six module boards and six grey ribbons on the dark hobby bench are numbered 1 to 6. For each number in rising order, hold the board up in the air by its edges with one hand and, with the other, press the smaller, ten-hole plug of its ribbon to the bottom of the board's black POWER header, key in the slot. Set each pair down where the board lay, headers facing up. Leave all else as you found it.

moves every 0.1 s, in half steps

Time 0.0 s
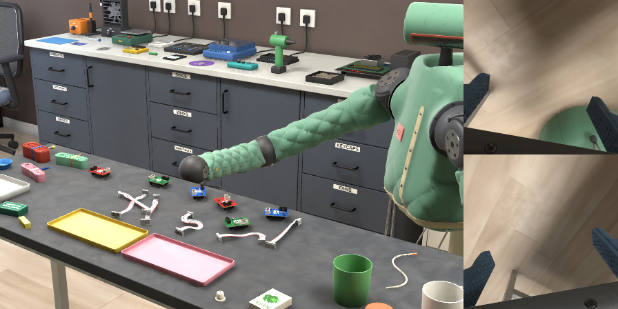C520 R470735716500600500516500401110e530703824 L547762599500600500484500599110e663752581

R501498502 L501496502
R497498524e497476524 L499502520500500507500e506494491
R491498562e505456557 L497508548502500518500e523482474
R493494563 L502512574504500527500e537476470
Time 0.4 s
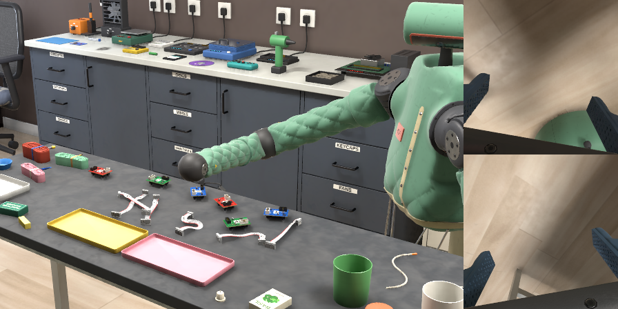C520 R469735724500600500515500401110e530697831 L546763606492600501484498599110e665750578

R497496531 L509516591506500530500e549494500
L521514595505500528500e558512535
R500498500 L537510593504500524500e564516548
L547506586504500519500e568512546
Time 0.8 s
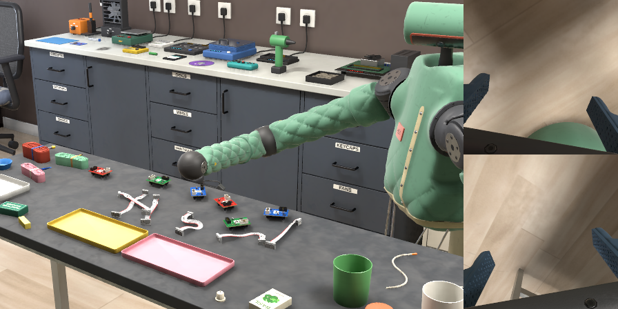C520 R468735726500600500516500401110e531696833 L551766624474597503485493599110e678750582

L551506589505500518500e569510547
L551504589504500517500e567508548
L551504589502500518500e570504552
L546504578501500516500e564500548
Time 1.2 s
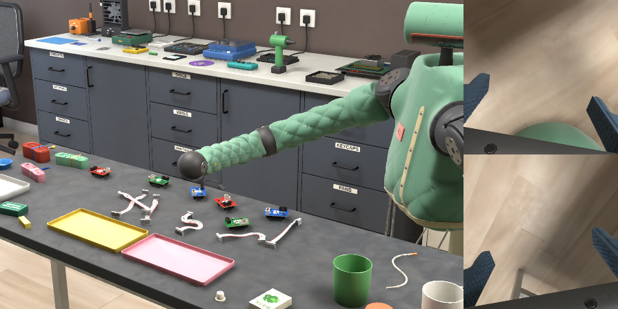C520 R468735726500600500516500401110e531696833 L563768646460592506486488598110e694752593

L542504568503502515500e557498544
R501498502 L527502547e535500527
L511500519502500503500
hold
